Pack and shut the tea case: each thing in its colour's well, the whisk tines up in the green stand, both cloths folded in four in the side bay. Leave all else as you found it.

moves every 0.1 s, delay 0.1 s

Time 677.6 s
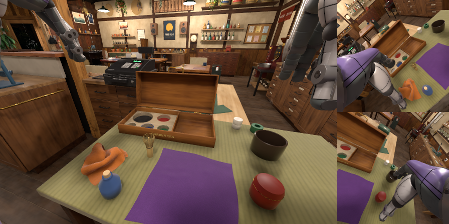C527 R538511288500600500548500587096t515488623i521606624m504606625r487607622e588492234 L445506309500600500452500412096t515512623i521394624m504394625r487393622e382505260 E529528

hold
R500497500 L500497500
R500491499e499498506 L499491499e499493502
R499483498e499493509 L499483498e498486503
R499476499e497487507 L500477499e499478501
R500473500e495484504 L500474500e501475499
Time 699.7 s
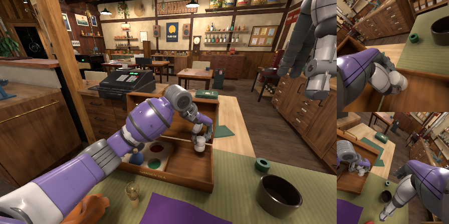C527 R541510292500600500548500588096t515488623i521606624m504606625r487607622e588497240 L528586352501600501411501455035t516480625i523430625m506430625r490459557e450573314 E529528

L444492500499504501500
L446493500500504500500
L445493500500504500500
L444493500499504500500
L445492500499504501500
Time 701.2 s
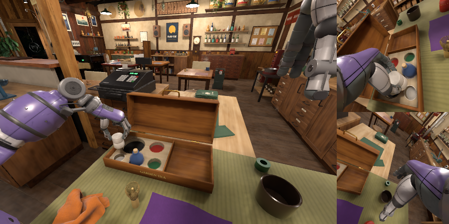C527 R541510292500600500548500588096t515488623i521606624m504606625r487607622e588497240 L447583352501600500403501474035t516480625i523431625m506430625r490458556e392561289 E529528

L495528500
L498522500
L500512500t500484497r500499499
hold
hold
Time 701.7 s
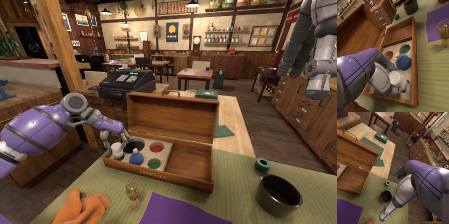C527 R541510292500600500548500587096t515488623i521606624m504606625r487607622e588497240 L445595352500600500403500474035t515480625i523431625m506430625r490457556e393567285 E529528

L500500500
L500502500
L499504500
L498506500
L498505500
L499505499
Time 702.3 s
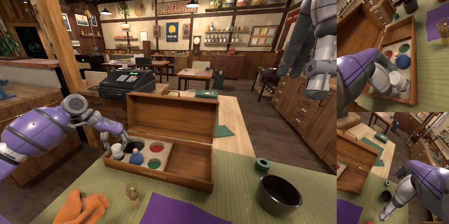C527 R541510292500600500548500587096t515488623i521606624m504606625r487607622e588497240 L445596352500600500403500474035t515480625i523431625m506430625r490457555e393568285 E529528

L500505499
L500506500
L500506500
L500506500
L500505500
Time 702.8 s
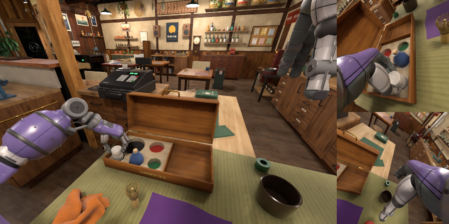C527 R541510292500600500548500587096t515488623i521606624m504606625r487607622e588497240 L444599352500600500403500474035t515480625i523431625m506430625r490457555e393570284 E529528

L500506500
L500506500
L500505500
L500505500
L500506500
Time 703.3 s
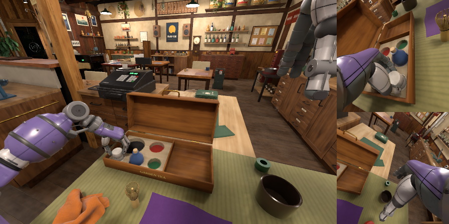C527 R541510292500600500548500587096t515488623i521606624m504606625r487607622e588497240 L444602352500600500403500474035t515480625i523431625m506430625r490457555e393571284 E529528

L500505500
L499503500
hold
hold
L500500500
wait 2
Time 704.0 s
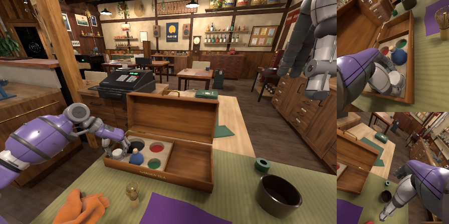C527 R541510292500600500548500587096t515488623i521606624m504606625r487607622e588497240 L444604352500600500403500474035t515480625i523431625m506430625r490457555e393572283 E529528

hold
L500500500
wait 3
Lt500485497i500506499
Lt500493499i500503500m500504499
Lt500501500i499500500m500500501
Li499499500m500499500
Lt500501500i500498500m500498500
Lt500502500i500498500
Lt500503500i500497500m500497500
Lt500505500i500493500m500494500r500502504
Lt500502500m500494500r500501505
Lr500501506
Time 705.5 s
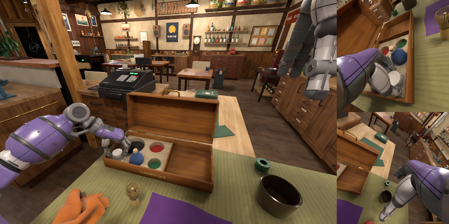C527 R541510292500600500548500587096t515488623i521606624m504606625r487607622e588497240 L444604352500600500403500474047t515486625i523424626m506424625r490458558e393572283 E529528

Lt500499500r500501506
L500496500
L500489500r500501504
L499478500
L499468500
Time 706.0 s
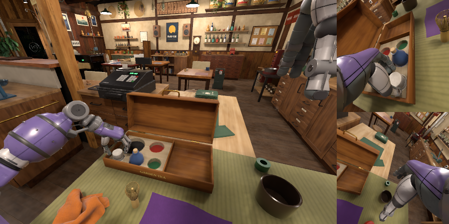C527 R541510292500600500548500587096t515488623i521606624m504606625r487607622e588497240 L444600352500600500403500474049t515486625i523421626m506421625r490459565e393571284 E529528

L504464497
L510465492
L516471488
L519482485
L516491488
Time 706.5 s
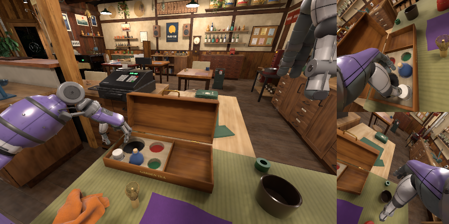C527 R541510292500600500548500587096t515488623i521606624m504606625r487607622e588497240 L449583348500600500403500474049t515485625i523421626m506421625r490460566e392563287 E529528

L507497494
hold
L500501500
Lm500499500
L503500498500501500500t500506500i500494500m500494500
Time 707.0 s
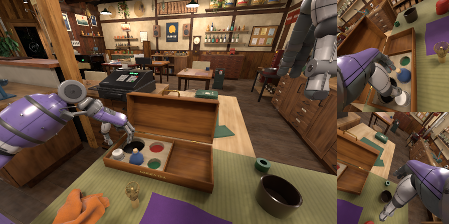C527 R541510292500600500548500587096t515488623i521606624m504606625r487607622e588497240 L452582346500600500403500474049t515485625i523421626m506421625r490460566e392563287 E529528

L508500494500502500500t500511500i500488500m500488500
L517501487500503500500t500516500i500484500m500484500
L526502480500504500500t500515500i500485500m500485500
L533503474500505500500
L538503471500505499500
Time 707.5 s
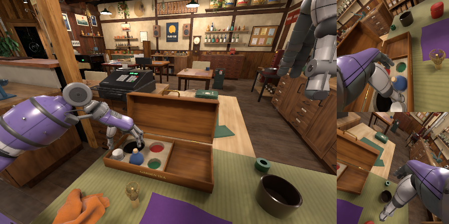C527 R541510292500600500548500587096t515488623i521606624m504606625r487607622e588497240 L461583339499600500402499479086t515503625i523402626m507403626r490460566e392563287 E529528

L541502469500506499500
L542503468500506499500
L541503469500506499500
L541503468500506499500
L541502469500506500500e529520519
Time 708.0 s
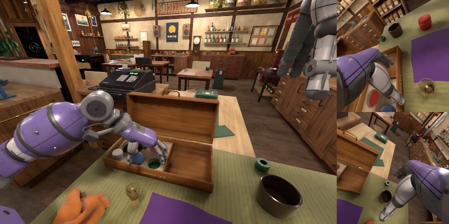C527 R541510292500600500548500587096t515488623i521606624m504606625r487607622e588497240 L482584322500600500401500490090t515506625i523400626m507401625r490460566e396564292 E529528

L542503468500507500500
L542503468500507499500
L541502469500506499500
L541502469500506500500
L541503469499506500500
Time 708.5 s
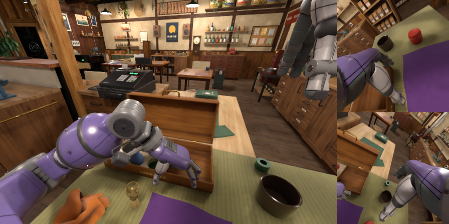C527 R541510292500600500548500587096t515488623i521606624m504606625r487607622e588497240 L505586305500600500400500502090t515506625i523400626m507401625r490460566e415575302 E529528

L541503468499506499500
L540503469500506499500
L541503468500506499500
L540502469500506500500
L541502469500506500500
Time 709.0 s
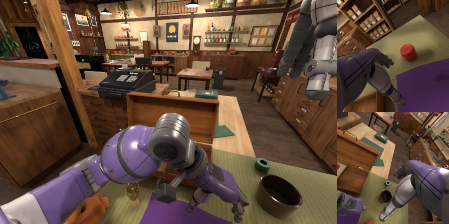C527 R541510292500600500548500587096t515488623i521606624m504606625r487607622e588497240 L526587288500600500401500513090t515506625i523400626m506401625r490460566e442582308 E529528

L541503469500506500500
L540504469500507499500
L540506468499508499500
L532506476500506499500
L523508482
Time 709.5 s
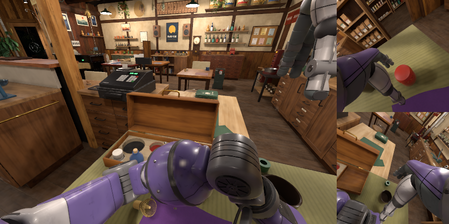C527 R541510292500600500548500587096t515488623i521606624m504606625r487607622e588497240 L548589272499600500403500525090t515506625i523400626m506401625r490460566e468583305 E529528

L512507490e509500497
L504503496e501498501
hold
hold
hold
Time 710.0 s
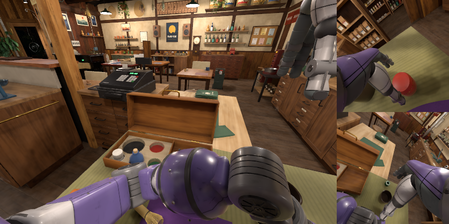C527 R541510292500600500548500587096t515488623i521606624m504606625r487607622e588497240 L552592268500600500404500526090t515506625i523400626m506401625r490460566e474583304 E529528

hold
hold
hold
hold
hold
